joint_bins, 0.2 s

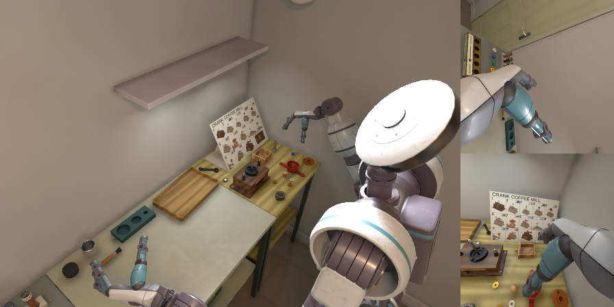R joints 23 34 33 114 48 -95 17, 570 -550 1057, 12 33 -94, 94 -33 0, 119, tips 21 -14 152, 30 130 154, 6 130 155. L joints 15 20 48 134 49 -66 97, 540 543 1251, 88 -47 11, -47 -80 36, 119, tips 21 14 152, 30 -130 154, 6 -130 154. Torso joints 530. Base. Camera 38 754 2001, 46 -63 -63, -79 -62 4

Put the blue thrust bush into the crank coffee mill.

128 128 128 128 128 128 128 250 128 128 128 126 128 128 128 109 125 128 128 128 128 128 128 128 255 128 128 128 128 128 128 128 128 128 128 128 128 128
